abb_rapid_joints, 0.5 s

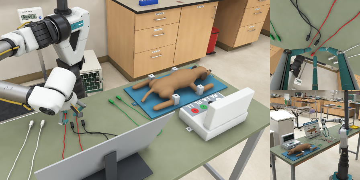R joints 119 79 -115 101 -62 100 -30, 369 -338 73, -38 29 -88, -60 -80 0, 32, tips 0 -22 199, 19 11 200, -19 11 199. Torso joints 265. Base. Camera 987 -773 728, -45 67 -59, 82 57 3
MoveAbsJ [118.5,78.6,-115.0,101.5,-62.5,100.4,-29.7], vmax, fine, tool0;
g_MoveTo 31.7;
Set_thumb [0.0,-22.3,199.2];
Set_index [19.3,11.2,199.6];
Set_middle [-18.9,11.3,199.4];
Set_torso [265.3];
Set_base [0.0,0.0,0.0];

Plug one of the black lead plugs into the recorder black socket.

MoveAbsJ [117.3,79.1,-115.3,102.1,-63.3,98.8,-30.1], vmax, fine, tool0;
g_MoveTo 31.9;
Set_thumb [0.0,-22.4,199.2];
Set_index [19.8,11.1,199.5];
Set_middle [-19.0,11.5,199.3];
Set_base [-0.1,0.0,0.0];
